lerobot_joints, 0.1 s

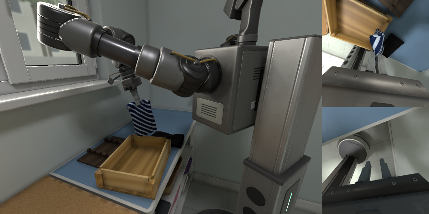R joints 118 27 -120 122 -68 19 -32, 426 -221 183, -12 -8 -99, 54 -84 0, 26. L joints 135 60 -118 134 -73 37 40, 346 321 273, -16 -23 -96, 82 -57 0, 5. Torso joints 705. Base. Camera -296 565 456, 83 -48 -29, -50 -86 -2
{"right_j1.pos": 118.0, "right_j2.pos": 27.0, "right_j3.pos": -120.1, "right_j4.pos": 122.2, "right_j5.pos": -67.5, "right_j6.pos": 19.2, "right_j7.pos": -32.2, "right_grip.pos": 24, "left_j1.pos": 135.2, "left_j2.pos": 60.1, "left_j3.pos": -117.7, "left_j4.pos": 133.8, "left_j5.pos": -73.3, "left_j6.pos": 36.8, "left_j7.pos": 40.2, "left_grip.pos": 4, "t1.pos": 705.3, "forward.pos": 0.0, "left.pos": 0.0, "turn_left.pos": 0.0}

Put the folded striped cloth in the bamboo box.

{"right_j1.pos": 118.0, "right_j2.pos": 27.0, "right_j3.pos": -120.1, "right_j4.pos": 122.3, "right_j5.pos": -67.5, "right_j6.pos": 19.2, "right_j7.pos": -32.2, "right_grip.pos": 24, "left_j1.pos": 135.3, "left_j2.pos": 60.1, "left_j3.pos": -117.7, "left_j4.pos": 133.9, "left_j5.pos": -73.3, "left_j6.pos": 36.8, "left_j7.pos": 40.3, "left_grip.pos": 1, "t1.pos": 705.3, "forward.pos": 0.0, "left.pos": 0.0, "turn_left.pos": 0.0}
